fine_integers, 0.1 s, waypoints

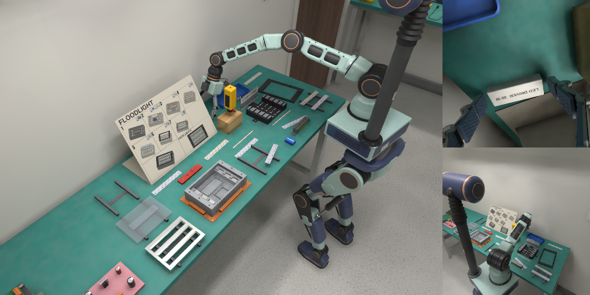R 634 394 26, -2 37 -93, -100 -4 1, 106. Base. Camera -492 1201 1112, 56 -46 -69, -64 -77 -1
63432,39416,2598,-20514,19805,4050,10600,0,0,0

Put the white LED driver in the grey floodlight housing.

63432,39416,2598,-20570,19874,3898,6596,-17,5,1
